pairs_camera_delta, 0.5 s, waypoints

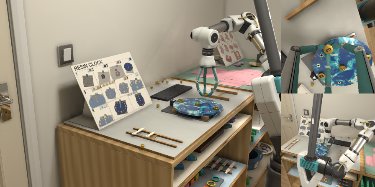R 334 0 1690, 1 95 31, -5 31 -95, 24, tips 0 -17 199, 16 10 199, -17 10 199. Base. Camera 1418, 0 -95 -30

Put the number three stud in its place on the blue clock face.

position x=+1 y=+11 z=-10 rotation rx=-0.5 ry=+2.6 rz=+0.7 grip=-15 thumb thumb_x=+0 thumb_y=+10 thumb_z=-3 index index_x=-14 index_y=-8 index_z=-5 middle middle_x=+15 middle_y=-7 middle_z=-5 | base forward=+0 left=+0 turn_left=+0.0
